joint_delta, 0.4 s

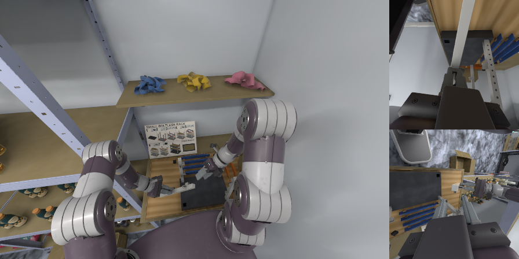R joints 24 5 24 132 52 45 106, 296 -158 377, 5 58 -81, -10 81 57, 38. L joints -4 46 30 102 78 43 -6, 347 16 207, -16 -66 -73, 93 -34 10, 10. Torso joints 982. Base. Camera 21 -27 983, 68 -23 -69, -32 -95 0

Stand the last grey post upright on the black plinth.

R490496508521583490570500 L500478527541579550523490
